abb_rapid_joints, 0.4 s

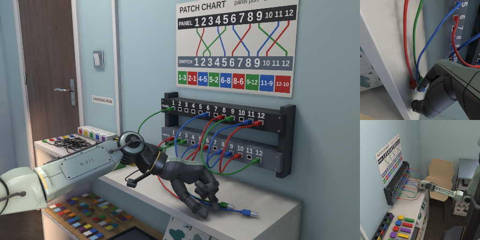R joints -68 3 97 -44 -56 -8, 424 446 19, 73 -21 -66, 33 94 6, 13, tips 19 34 149, 20 79 150, 8 53 90, -13 48 80. Torso joints 644. Base. Camera 698 -254 411, -45 87 -20, 89 45 0
MoveAbsJ [-68.2,3.0,97.1,-43.8,-55.5,-8.1], vmax, fine, tool0;
g_MoveTo 12.8;
Set_thumb [19.4,33.9,148.8];
Set_index [20.5,78.6,150.4];
Set_middle [7.8,53.1,89.8];
Set_ring [-13.4,48.3,79.5];
Set_torso [643.8];
Set_base [0.0,0.0,0.0];

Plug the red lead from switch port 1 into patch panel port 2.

MoveAbsJ [-69.8,3.0,96.4,-45.2,-56.0,-6.1], vmax, fine, tool0;
Set_thumb [19.5,33.9,148.8];
Set_index [20.0,78.9,149.9];
Set_middle [7.4,52.4,89.7];
Set_ring [-13.5,48.4,78.8];
